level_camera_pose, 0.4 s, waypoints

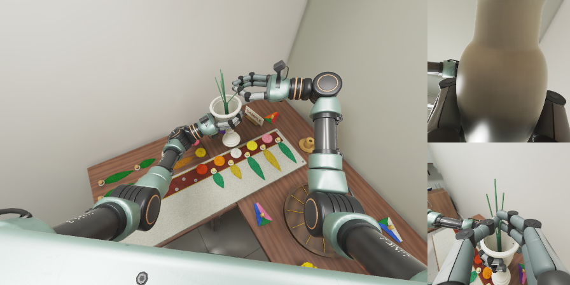R 71 422 472, -95 20 26, 26 -3 97, 0, tips 0 -4 144, 12 4 146, -12 5 146. L 80 541 494, 87 -33 36, -35 11 93, 45, tips 0 35 144, 12 -25 145, -12 -30 145. Base. Camera 823, 0 84 55, 100 0 0
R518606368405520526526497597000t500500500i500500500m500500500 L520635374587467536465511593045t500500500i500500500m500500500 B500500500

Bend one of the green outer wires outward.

R518605368t500496501i500503500m500503501 L520635374587467536465512593031t500474494i500511499m500523494
